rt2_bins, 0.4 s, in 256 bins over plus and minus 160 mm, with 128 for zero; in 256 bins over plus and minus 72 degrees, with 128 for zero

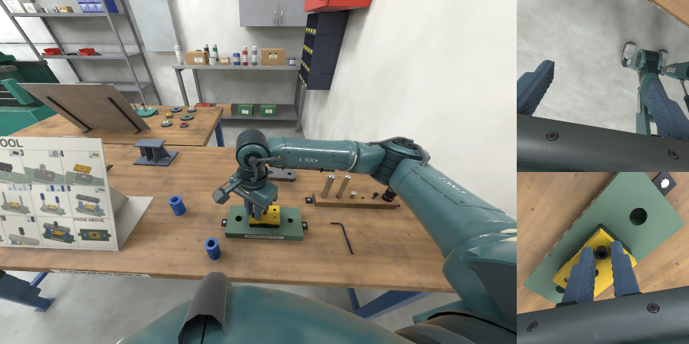R 389 -67 78, 0 0 -100, 75 66 0, 18. L 272 389 134, 0 0 -100, 0 -100 0, 97. Base. Head -13 41. Camera 111 -18 475, 73 -16 -66, -22 -98 0

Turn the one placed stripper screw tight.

0 128 128 128 128 128 213 214 128 128 128 128 128 128 30 128 128 128 128 128
